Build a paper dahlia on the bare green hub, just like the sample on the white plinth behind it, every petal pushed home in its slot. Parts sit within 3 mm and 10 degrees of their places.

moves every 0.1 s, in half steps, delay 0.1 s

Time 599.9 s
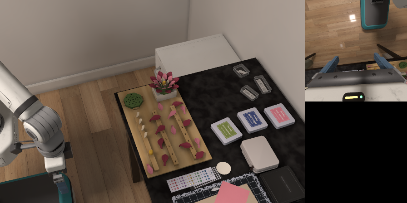C549 R426733387500600500475500597110e361627434

hold
B503500495
B511500482
B520499463
R504502498 B529499444
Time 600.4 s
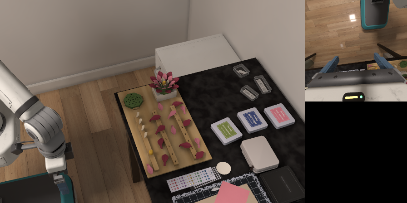C549 R429733385500600500478500598110e365627434

B535498428
B539497414
B540497409
B536496411
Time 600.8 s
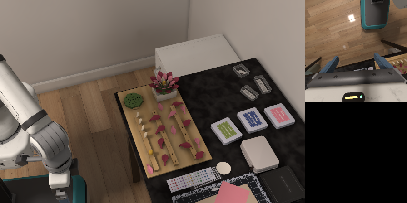C549 R433733374500600500491500600110e375627432

R497500501 B529496421
B521494441
R500500500 B511492470
hold
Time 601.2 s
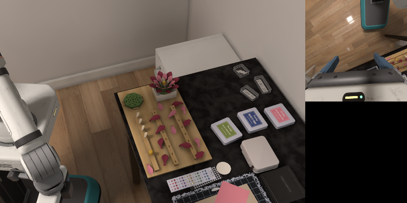C549 R430734360500600501509499600110e384627427

R498498503
hold
hold
hold
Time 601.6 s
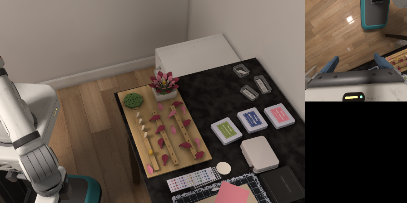C549 R429733361500600501509500600110e384627427

hold
hold
hold
R512498510500508500500 B500500500
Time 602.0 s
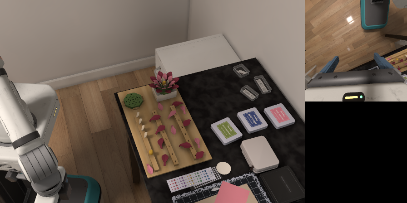C549 R428733361500600500509500600110e383627427

R527496524500516500497
R544494539500528500500
R565492550500538500500
R579490562500544500497
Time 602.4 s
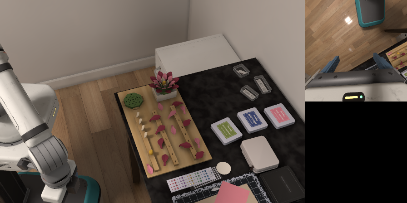C549 R435733367500600500525500597107e384626429

R582488568501550498500
R586490570501552498497
R587492571501552498500
R587490571501552498497
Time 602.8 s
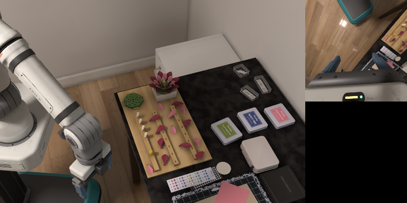C549 R456730383500600500563500578101e391627433

R586488570501552498500
R587488571503552499497
R587490571503552499500
R588490570501552498497
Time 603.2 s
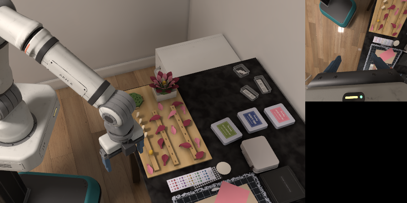C549 R473728397499600500585500552095e397628435

R586490570501550498500
R586490570501550498497
R587488571501552498500
R588488570501552498497
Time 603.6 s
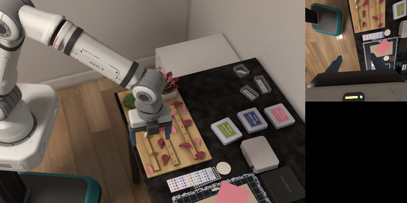C549 R494725414500600500599500512089e410633439

R587490569503552499500
R586490570503552499497
R586490570501552498500
R586490570501552498497
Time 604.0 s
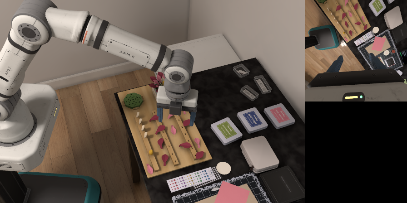C549 R513723429500600501596500473083e424640443

R582490568501550498500
R572490559501542498497
R559492549501534498500
R543494534501526498497
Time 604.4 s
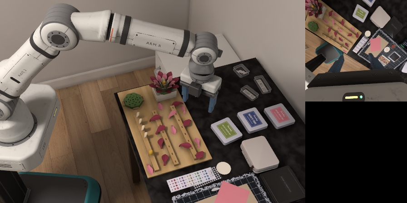C549 R528722441501600501584500446077e434648447

R527496521501518498500
R512498510500508500497
R503498502500502500500
R500500500500500500497
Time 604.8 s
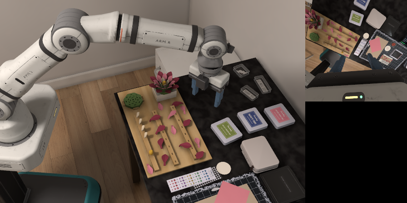C549 R533721445501600501578500437071e439654449

hold
R500498500500500500497
hold
R500500500500500500497
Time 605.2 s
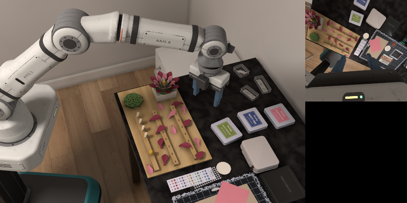C549 R533721445501600501577500437065e440654449

R498504499
R498514499501500498497e498512499
R500524500e498526499
R500532500500500500497e500536500
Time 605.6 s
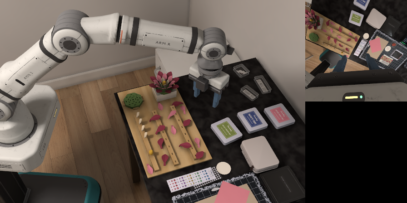C549 R533724445501600501577500437059e439656449

R500538500e502540501
R498548499500500500497e502544501
R500556500e502546501
R500550500500500500497e502544501
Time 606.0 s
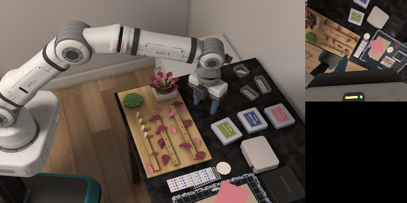C549 R533734445501600501577500437053e439666449

R499542502e500542500
R499538502500500500497e500542500
R500542500e500542500
R500544500500500500497e500540500
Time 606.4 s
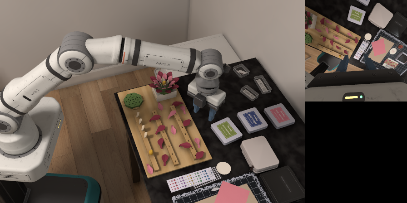C549 R533743445501600501577500437047e439672449

R498540499e500540500
R498540499500500500497e500542500
R500538500e500542500
R500540500e500542500
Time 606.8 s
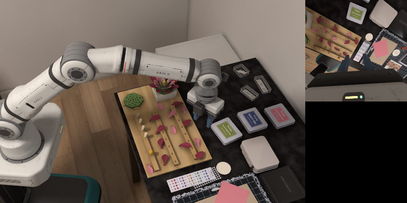C549 R533753445501600501577500437041e439684449

R500538500e500542500
R500540500e500542500
R500542500e500540500
R500540500500500500497e500540500
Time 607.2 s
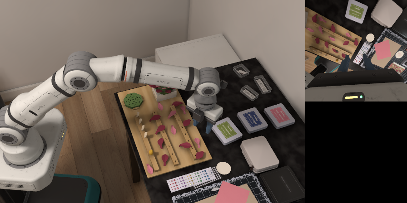C549 R533762445501600501577500437041e439693449

R500540500e500540500
R498538499e500540500
R498540499e500540500
R500540500e500540500
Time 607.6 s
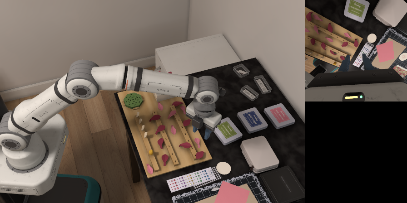C549 R533771445501600501577500437038e439701449

R500538500e500540500
R500538500e500540500
R500534500e500540500
R500526500e499538502
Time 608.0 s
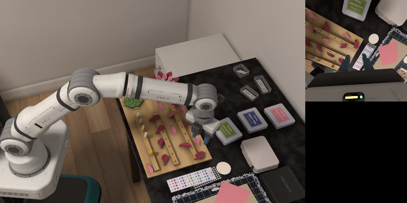C549 R533779445501600501577500437038e439710449

R499516502e499526502
hold
hold
hold
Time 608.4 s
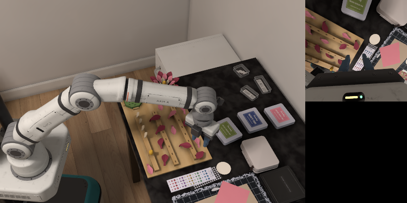C549 R533781445501600501577500437038e439713449

hold
hold
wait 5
R497490508498490499500
R496476518496476500497
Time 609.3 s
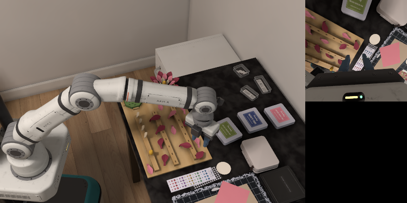C549 R533780446501600501579500439038e439713449

R491462532494462499500
R490456543491450499500
R487462551488440500497
R485474557488434500500
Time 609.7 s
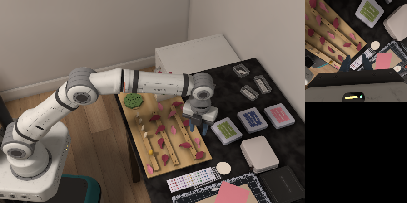C549 R531772454503600495596496471032e436710454

R485484557487434501497
R485486557486434503500
R485492557485434505497
R487494555485434505500
